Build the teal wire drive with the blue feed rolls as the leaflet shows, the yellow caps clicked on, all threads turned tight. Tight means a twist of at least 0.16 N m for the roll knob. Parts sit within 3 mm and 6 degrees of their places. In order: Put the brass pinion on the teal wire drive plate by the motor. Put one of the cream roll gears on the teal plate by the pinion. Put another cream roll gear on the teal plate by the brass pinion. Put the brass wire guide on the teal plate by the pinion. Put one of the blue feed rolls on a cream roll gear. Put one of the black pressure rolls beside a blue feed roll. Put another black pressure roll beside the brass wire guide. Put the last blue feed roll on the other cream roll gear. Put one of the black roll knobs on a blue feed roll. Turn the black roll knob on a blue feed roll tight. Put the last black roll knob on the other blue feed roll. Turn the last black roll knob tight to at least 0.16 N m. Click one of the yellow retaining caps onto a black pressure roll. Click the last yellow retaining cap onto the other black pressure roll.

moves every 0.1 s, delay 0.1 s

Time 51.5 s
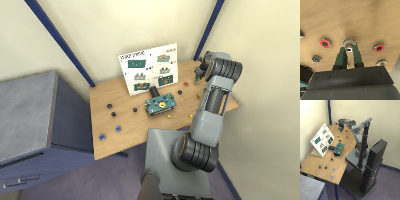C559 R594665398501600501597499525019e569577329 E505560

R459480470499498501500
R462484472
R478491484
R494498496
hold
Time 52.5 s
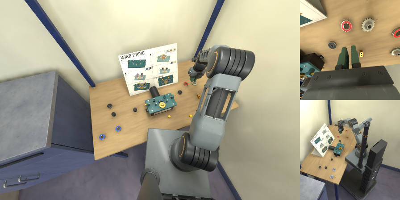C559 R580657388500600500597500525010e560559319 E505560

R529513522500503500500
R526519520500503500500
R521523515500503500500
R513521509501503499500
R505517504501503499500
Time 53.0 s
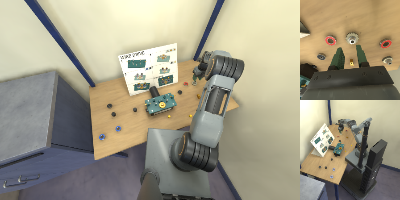C560 R593666397500600499598501520034e567573327 E505560

R501509501
hold
hold
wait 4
R501500500
hold
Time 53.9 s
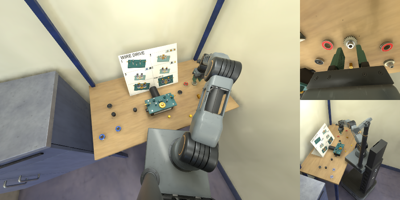C559 R593670398500600500598500518034e568576329 E505560

hold
hold
R500507500
R501515501500501500500
R501517502
